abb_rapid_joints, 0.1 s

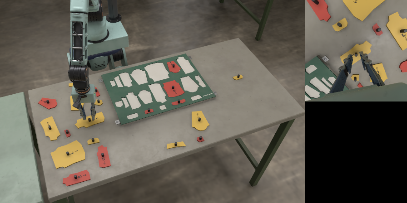R joints 15 35 -6 111 6 34 -7, 463 -157 37, 0 0 -100, -31 -95 0, 30. Torso joints 397. Base. Camera 1439 -222 1222, -61 24 -76, 35 93 2
MoveAbsJ [14.7,34.8,-6.4,110.9,6.5,34.3,-7.4], vmax, fine, tool0;
g_MoveTo 29.7;
Set_torso [397.2];
Set_base [0.0,0.0,0.0];

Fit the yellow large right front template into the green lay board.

MoveAbsJ [14.9,36.4,-6.1,110.9,6.7,32.7,-7.5], vmax, fine, tool0;
Set_base [-0.2,0.1,0.0];
